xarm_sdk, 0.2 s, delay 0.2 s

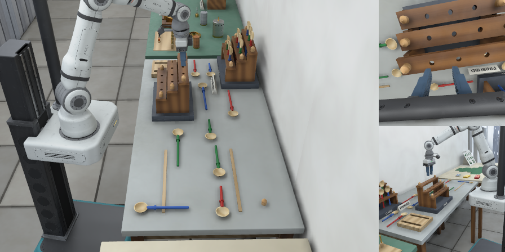R 441 331 1099, 6 1 -100, -13 99 0, 38. Base. Camera 722 -1274 1969, -12 79 -60, 99 16 0
arm.set_servo_cartesian([441.2, 330.8, 1098.9, -180.0, 3.6, -172.8])
arm.set_gripper_position(292)
base.move(0.0, 0.0, 0.0)

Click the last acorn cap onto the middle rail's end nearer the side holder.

arm.set_servo_cartesian([511.7, 256.5, 1094.4, -179.8, 5.3, -174.1])
base.move(0.2, 0.0, 0.0)
